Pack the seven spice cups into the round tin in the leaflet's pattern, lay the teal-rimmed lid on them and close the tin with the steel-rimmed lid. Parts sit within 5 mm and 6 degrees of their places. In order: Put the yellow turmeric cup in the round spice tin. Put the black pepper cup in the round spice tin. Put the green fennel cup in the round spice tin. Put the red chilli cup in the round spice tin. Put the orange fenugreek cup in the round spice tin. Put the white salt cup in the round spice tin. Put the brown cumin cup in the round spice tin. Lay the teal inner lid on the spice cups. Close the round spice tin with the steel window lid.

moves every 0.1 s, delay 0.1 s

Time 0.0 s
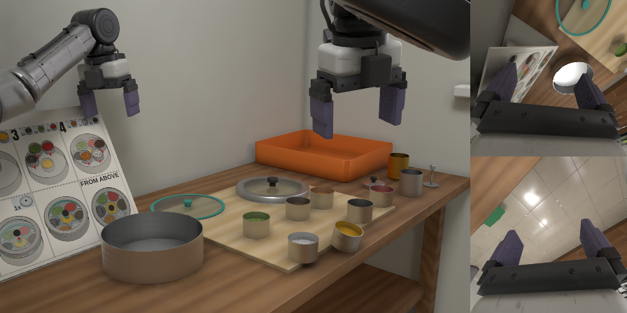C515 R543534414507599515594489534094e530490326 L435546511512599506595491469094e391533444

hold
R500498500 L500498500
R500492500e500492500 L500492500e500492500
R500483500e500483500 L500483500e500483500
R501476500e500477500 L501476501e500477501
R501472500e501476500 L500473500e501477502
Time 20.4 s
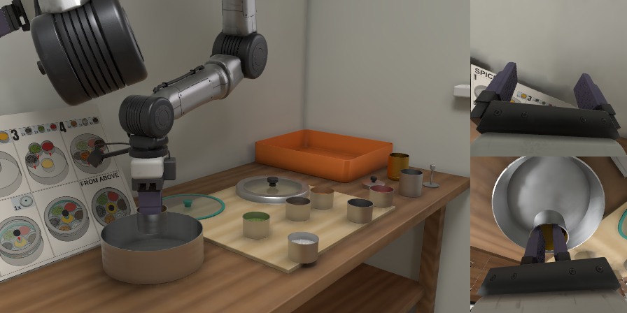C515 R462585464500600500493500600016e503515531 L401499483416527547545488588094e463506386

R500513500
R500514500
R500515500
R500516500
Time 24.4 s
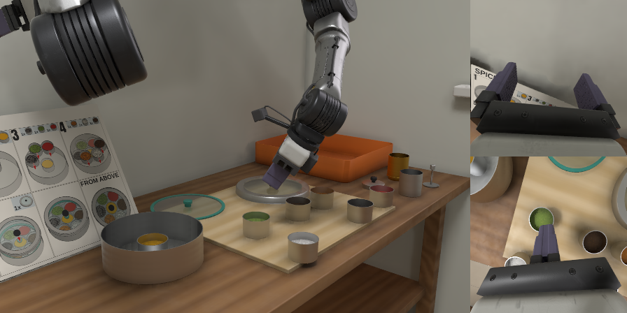C515 R521579493451584522527490596000e555489546 L401499483416527547545488588094e462506386

R548507521496514488500
R548508520493513488500
R546508518491513488500
R546508517489512488500
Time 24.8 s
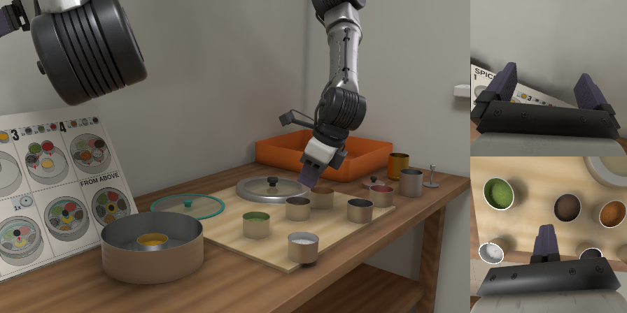C515 R541582502470592524544491589000e560483548 L401499483416527547545488588094e463506386

R544508517488511489500e501486516
R543507517488510489500
R541507515488510489500
R540507513489510490500
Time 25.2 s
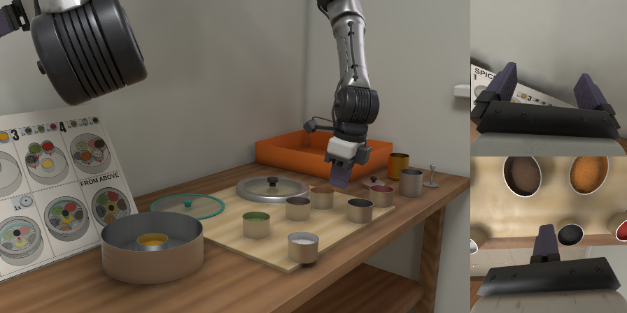C515 R559585509489599511557497582000e561476555 L401499483416527547545488588094e463506386

R532505511491508492500
R522503508494505494500
R511502505497502497500
R503501501
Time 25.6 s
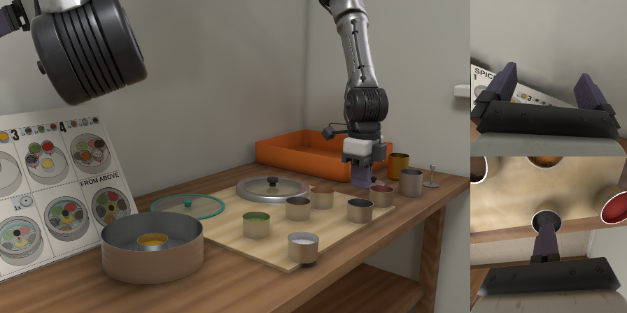C515 R571587513500600501565500576000e562473557 L401499483416527547545488588094e463506386

hold
hold
R499508497
R498516495
R497520494
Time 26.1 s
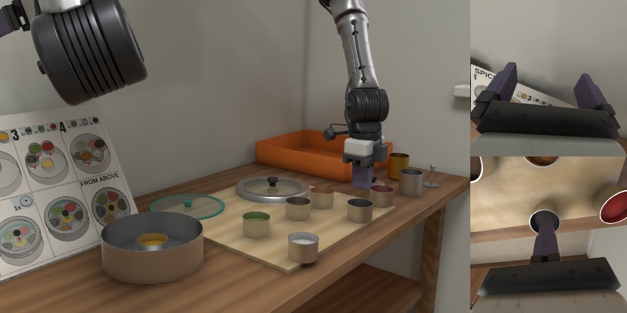C515 R572588513500600500565500576000e561474557 L401499483416527547545488588094e463506386

R499519497500500500519
R500517499
R500514500
hold
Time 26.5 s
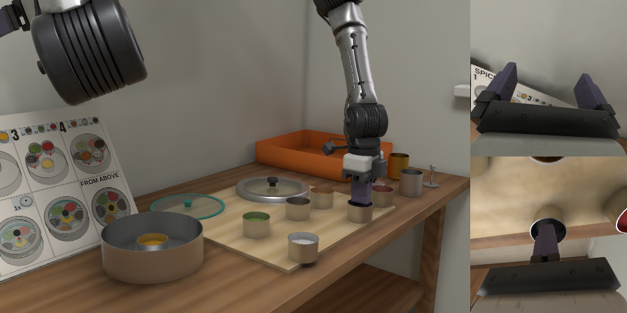C515 R571596511500600500565500576000e560480552 L401499483416527547545488588094e463506386

R500502500
hold
hold
hold
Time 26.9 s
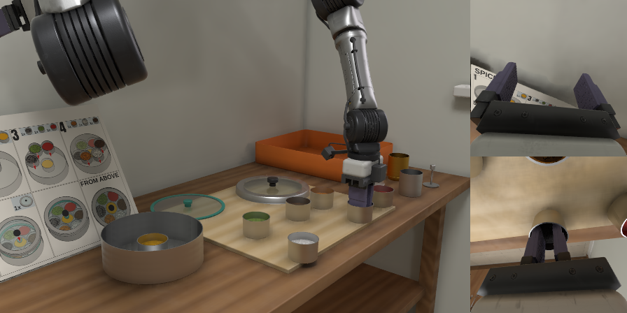C515 R571598511500600500565500576017e560481551 L401499483416527547545488588094e463506386

R500499500
R500492500
R500484500
R501479501
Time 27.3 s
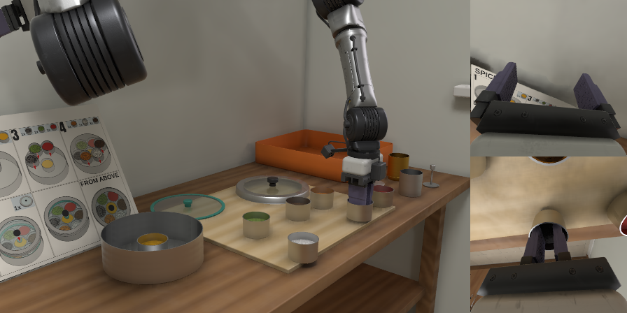C515 R571596511500600500565500576017e560480552 L401499483416527547545488588094e463506386

R500479500
R500487500
R500495500
hold
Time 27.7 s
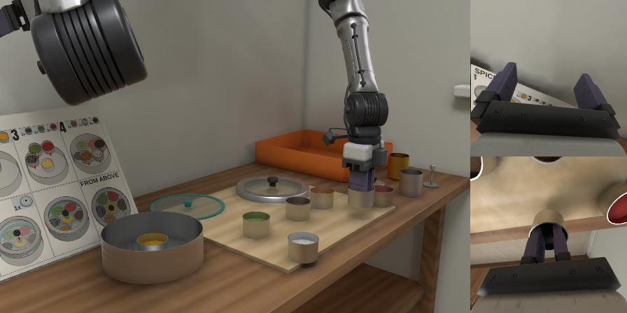C515 R571589512500600500565500576017e562475556 L401499483416527547545488588094e462506386

hold
R498490499
R493480496500499500500
R480476490500496500500
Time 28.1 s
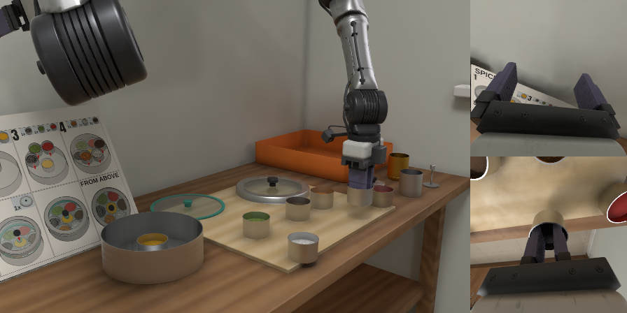C515 R570586511500600500564500576017e562474556 L401499483416527547545488588094e463506386

R464479483500492500500e492499511
R454487478500490500500
R451495476500490500500
R451499475499490500500
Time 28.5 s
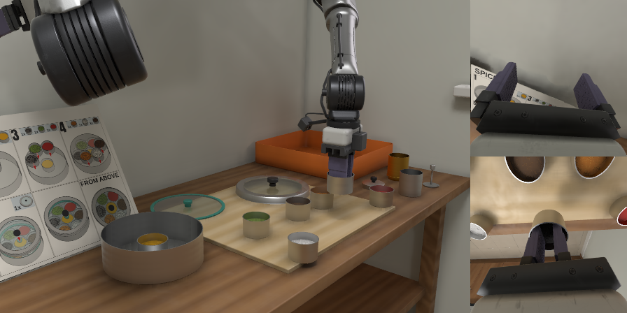C515 R555579504500600500555500583017e559473560 L401499483416527547545488588094e463506386

R449500475499490500500
R449500477500490500500
R450500476500490500500
R451500476500490500500
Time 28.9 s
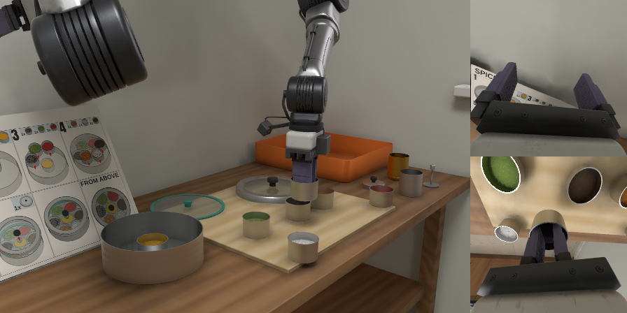C515 R534579493500600500543500590017e553483557 L401499483416527547545488588094e463506386

R450500476500490500500
R450500475500490500500
R450500475500490501500
R451500476500490501500
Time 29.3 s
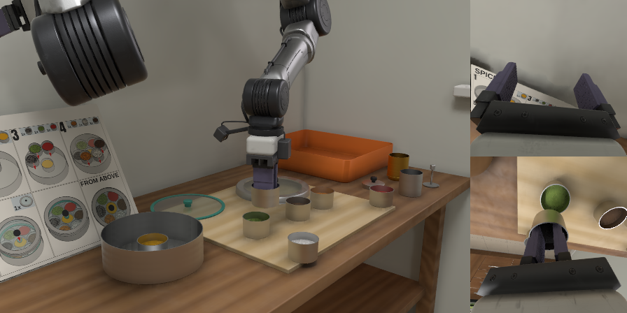C515 R513579483500600500529500596017e542495552 L401499483416527547545488588094e463506386

R451500477500490500500
R450500476500489500500
R450500476500489500500
R450500476500490500500
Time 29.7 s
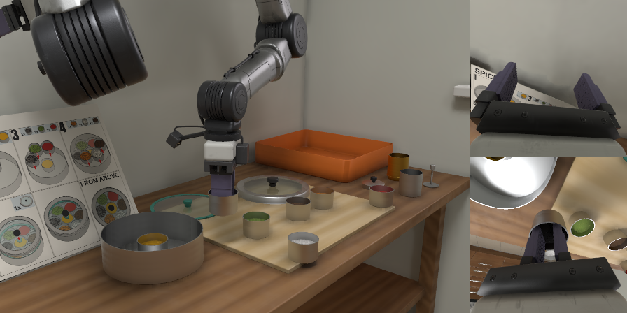C515 R492579473500600500513500599017e528506544 L401499483416527547545488588094e463506386

R450500476500491500500
R450501476500491500500
R451502476500491500500
R452504477500492500500
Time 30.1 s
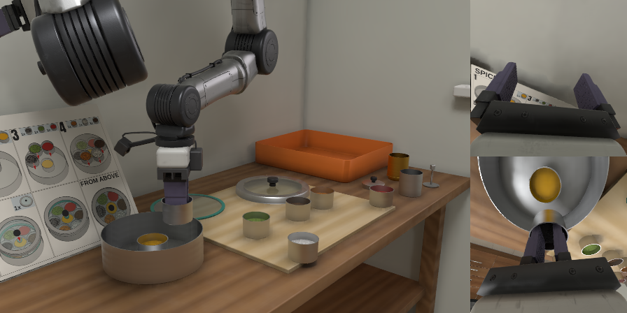C515 R472580462500600500500500600017e510513534 L401499483416527547545488588094e463506386

R454504478499493500500
R464504483499495500500
R475503488500497500500
R488502494
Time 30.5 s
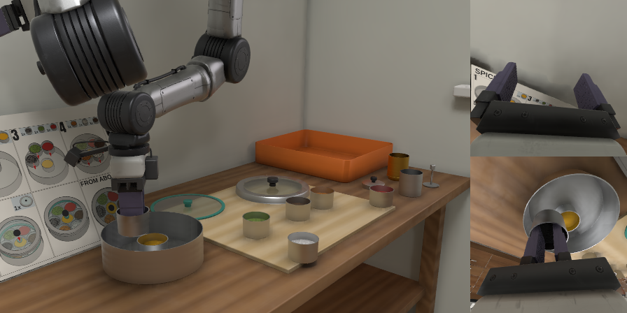C515 R455581454500600500490500600017e494516525 L401499483416527547545488588094e463506386

hold
hold
hold
hold
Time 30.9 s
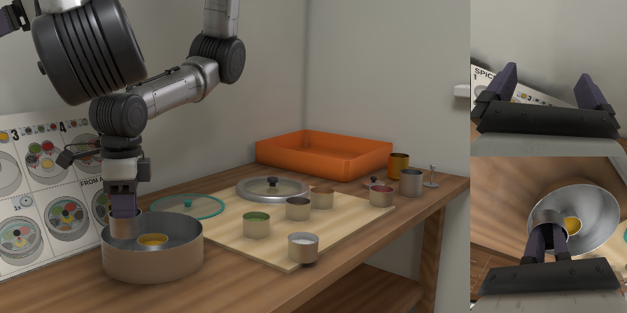C515 R453582453500600500490500599017e491517522 L401499483416527547545488588094e463506386

R501503500
R501507500
R500510499
R499511498
R499512499
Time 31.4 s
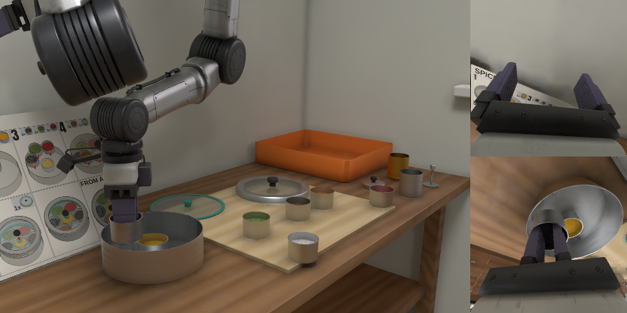C515 R453584453500600500490500599017e491517522 L401499483416527547545488588094e463506386

R500512500
R500514500
R500515500
R500516500
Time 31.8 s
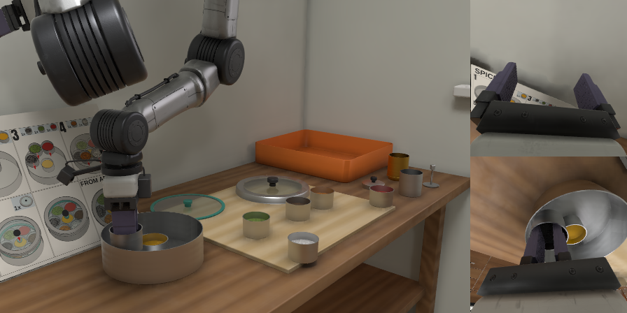C515 R453590453500600500490500599017e490517520 L401499483416527547545488588094e463506386

R500516500
R500515500
R500512500
R500509500
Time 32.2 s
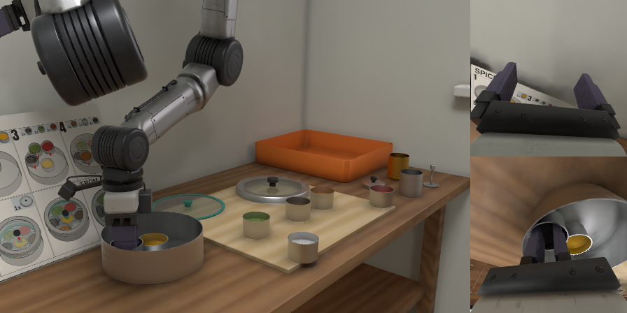C515 R453597453500600500490500599017e490517517 L401499483416527547545488588094e463506386

R500506499
hold
R500501500
R500501500500500500497
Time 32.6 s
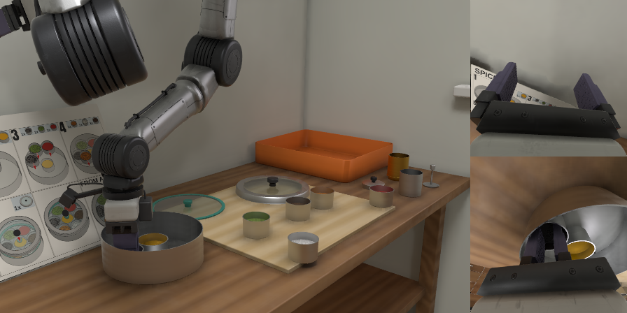C515 R453600453500600500490500599017e489517516 L401499483416527547545488588094e463506386

hold
hold
hold
hold
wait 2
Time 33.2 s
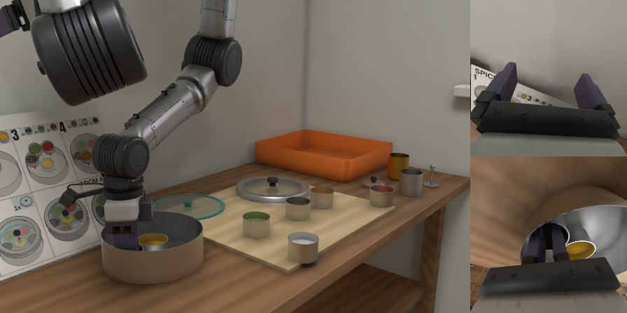C515 R453600452500600500490500599014e489517516 L401499483416527547545488588094e463506386

hold
R500494500500500500486
R500487500
R500480501
R501475501500500501500
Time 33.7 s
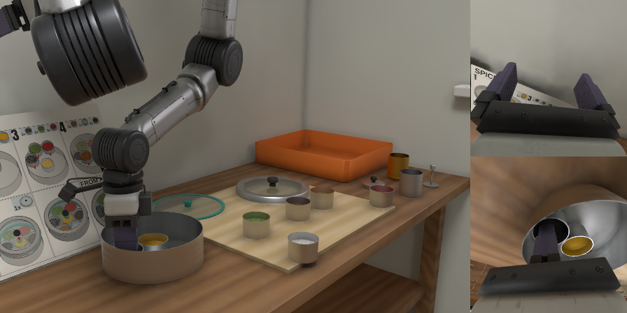C515 R453596452500600500490500599000e490517517 L401499483416527547545488588094e463507386

R505466504499500503500
R512461508497500506500
R522470515495501511500
R530483519493502515500
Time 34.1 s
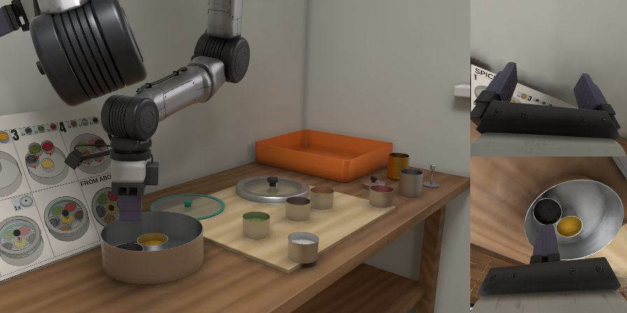C515 R456582455494600497490503599000e494516525 L401499483416527547545488588094e462506386

R536493522491502517500
R538498524491502517500
R542502527494503512500
R546504528496504507500
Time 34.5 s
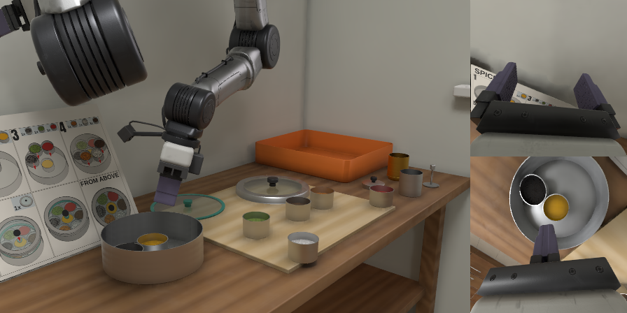C515 R471579464471595486492512599000e512511541 L401499483416527547545487588094e462507386

R547506529499505500500
R549508530502506494500
R548510530504506489500
R548511530505506485500
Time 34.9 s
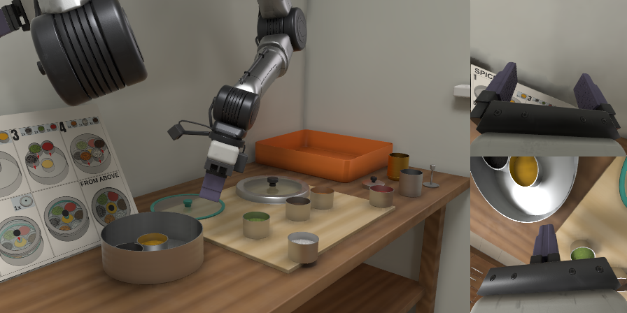C515 R491581477472595488500512599000e528502550 L401499483416527547545488588094e462507386

R544510528506506483500
R539509523506506484500
R529507517505505487500
R520505512503503491500
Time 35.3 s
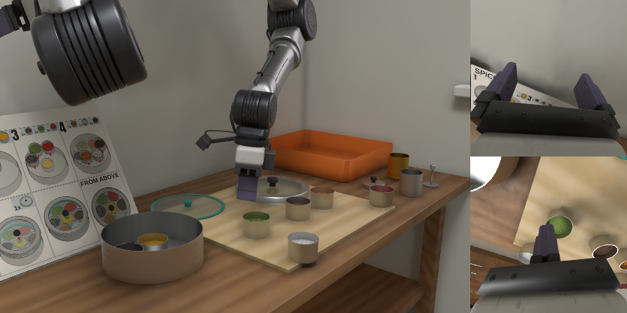C515 R508586488494600497510503599000e535497554 L401499483416527547545488588094e462506386

R510502507502501495500
hold
hold
hold
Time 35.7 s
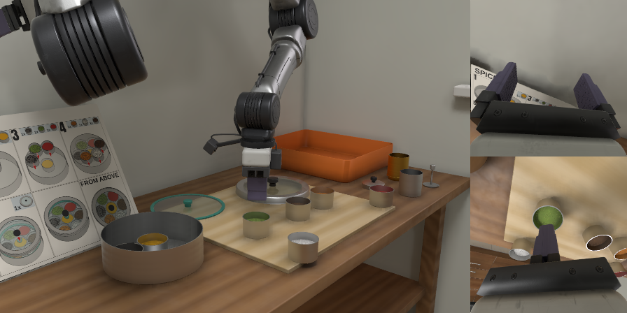C515 R512586490500600500512500599000e536496555 L401499483416527547545488588094e463506386

hold
hold
R499509500
R499518500
R500522499
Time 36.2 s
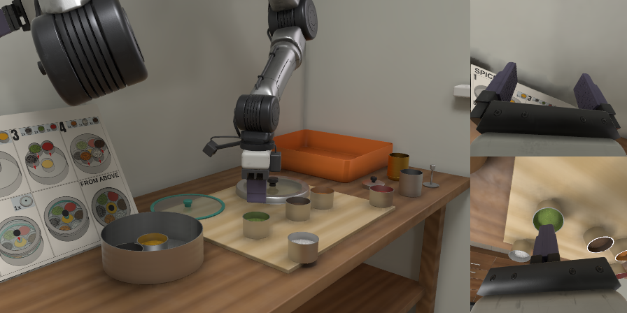C515 R512589490500600500512500599000e535497555 L401499483416527547545488588094e463506386

R500520499500500500519
R500517500
R500514501
R501508500
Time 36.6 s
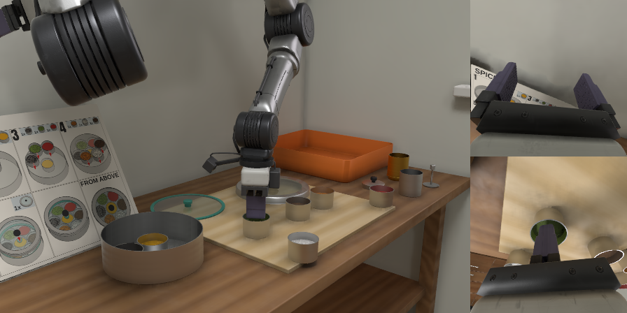C515 R512597490500600500512500599000e533500551 L401499483416527547545488588094e463506386

hold
hold
hold
hold
R500498500
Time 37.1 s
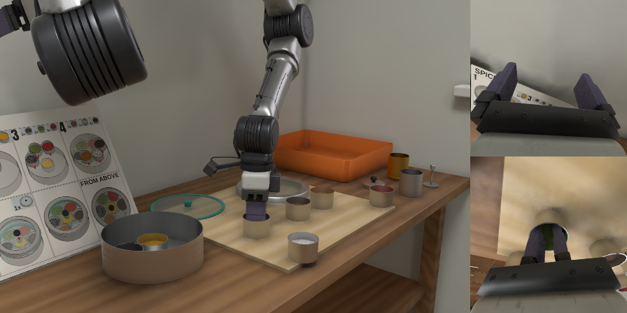C515 R512598490500600500512500599017e532501550 L401499483416527547545488588094e463506386

R500492500
R500484500
R500479501
R500479500
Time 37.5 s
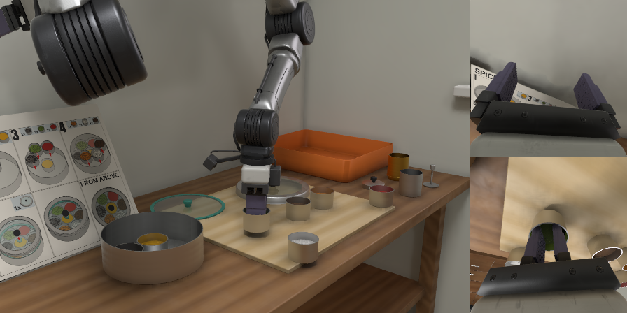C515 R512594490500600500512500599017e533499552 L401499483416527547545488588094e463506386

R500487500
hold
hold
hold
R497491499
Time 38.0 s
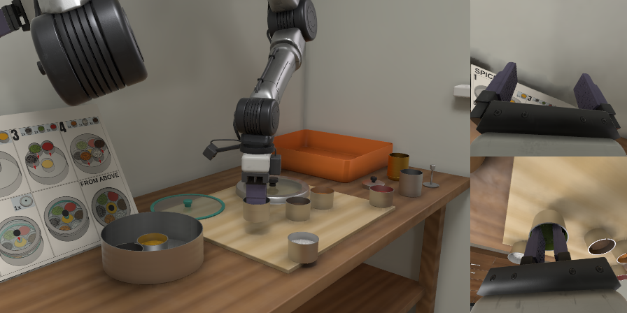C515 R512589490500600500512500599017e535497554 L401499483416527547545488588094e463506386

R493481498
R480477493500499500500
R467478488500497500500
R456485484500496500500
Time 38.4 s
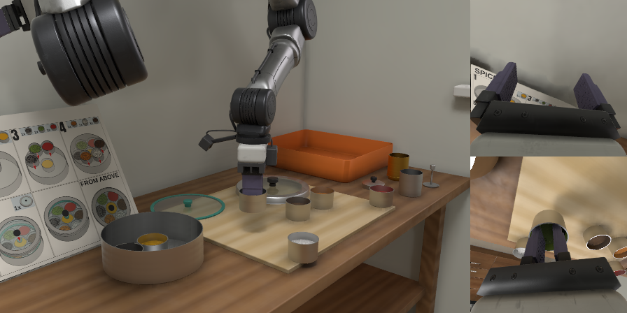C515 R508583489500600500511500599017e534497555 L401499483416527547545487588094e463506386

R453493483500496500500
R451498483500496500500
R450500482500496500500
R450501482500496500500
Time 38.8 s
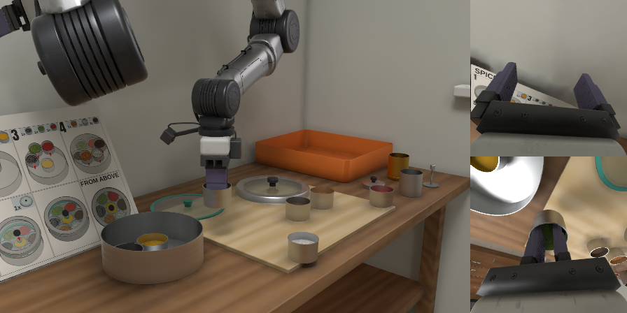C515 R489579482500600500505500600017e522504551 L401499483416527547545488588094e463506386

R451501482500496500500
R451501483500496500500
R451503483500497500500
R452504483500497500500
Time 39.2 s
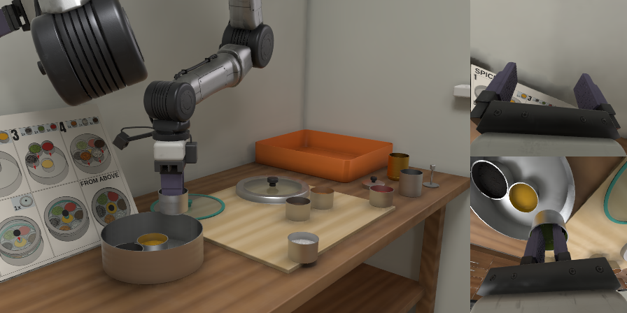C515 R469579474500600500499500600017e506511543 L401499483416527547545488588094e463506386

R456505484500497500500
R466504488
R477503492499499500500
R489502496499499500500
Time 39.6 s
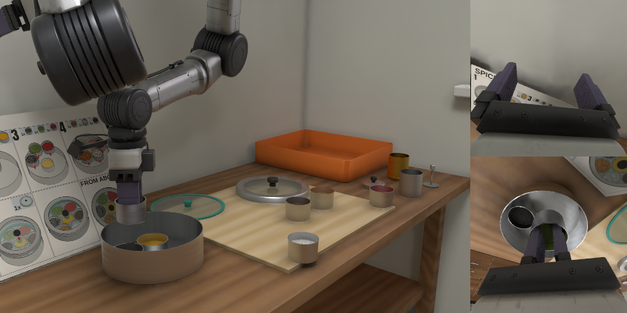C515 R450582468500600500496500600017e491514535 L401499483416527547545488588094e463506386

R496501499
hold
hold
hold
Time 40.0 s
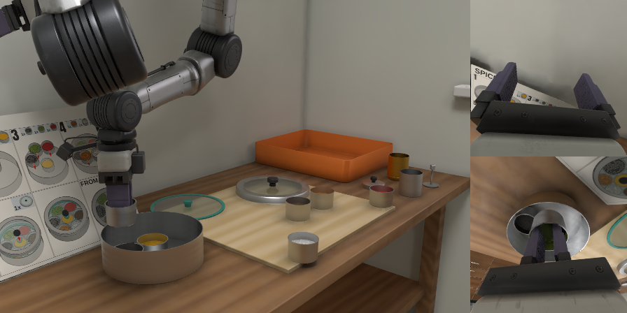C515 R447582467500600500495501600017e489514534 L401499483416527547545488588094e463506386

R500503501
R500506502
R500509502
R500511501
R499512500
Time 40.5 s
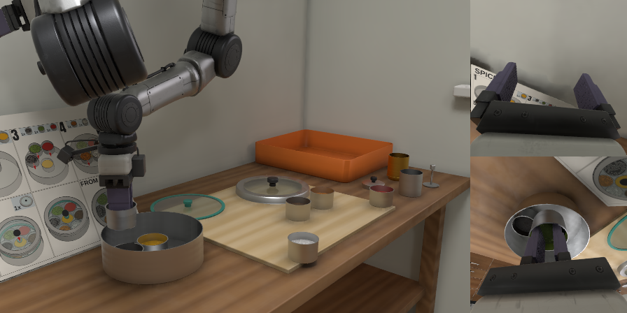C515 R447584467500600500495501600017e489514534 L401499483416527547545488588094e463506386

R499513500
R499514500
R500515500
R500516500
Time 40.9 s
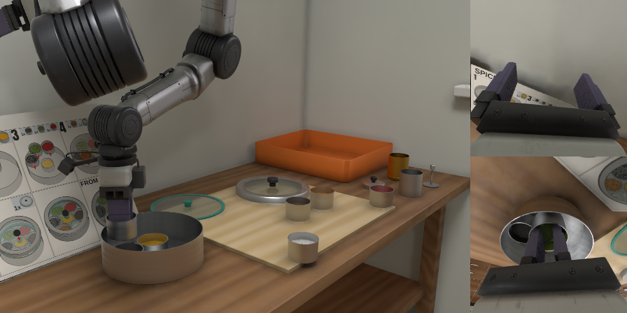C515 R447590467500600500495501600017e488514532 L401499483416527547545488588094e463506386

R500517500
R500515500
R500512500
R500508500
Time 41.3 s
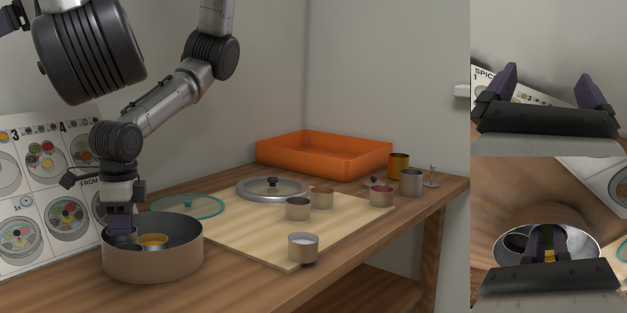C515 R447597467500600499495501600017e488515529 L401499483416527547545488588094e463506386

R500505500
R500503500
R500502500
hold
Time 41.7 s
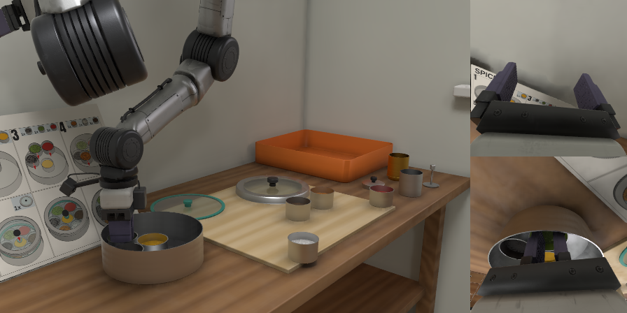C515 R447600467500600500495500600017e487515528 L401499483416527547545488588094e463506386

R500501500500500500497
hold
hold
hold
hold
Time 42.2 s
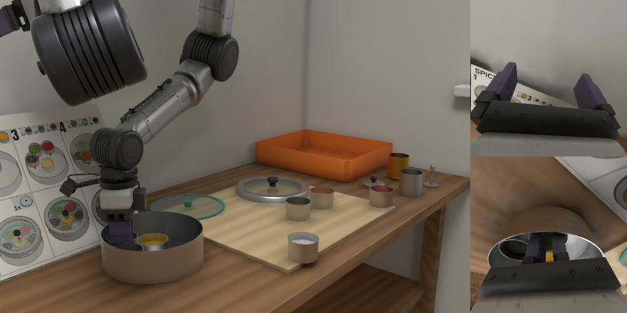C515 R447600467500600500495500600014e487515527 L401499483416527547545488588094e463507386

hold
R500493500500500500486
R500486500
R500480501
R501475501500500501500
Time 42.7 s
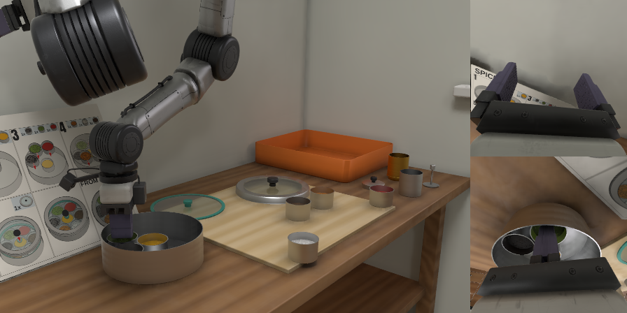C515 R447596467500600500495500600000e488515529 L401499483416527547545488588094e463506386

R506465503500500503500
R514459507500501506500e523495523
R528469514499502511500
R540484520497503516500
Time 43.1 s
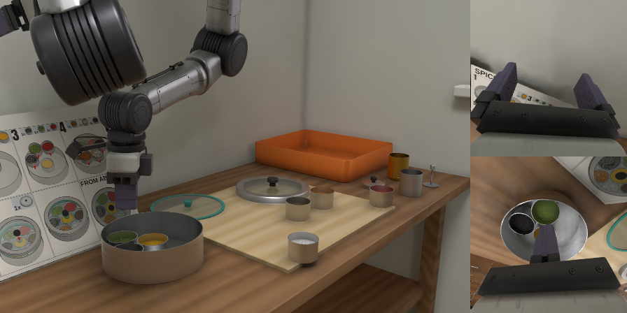C515 R451581469494600499496501600000e492513536 L401499483416527547545488588094e462506386

R546494523497504519500
R546497523497504520500
R548499523498504518500
R550499525500505515500
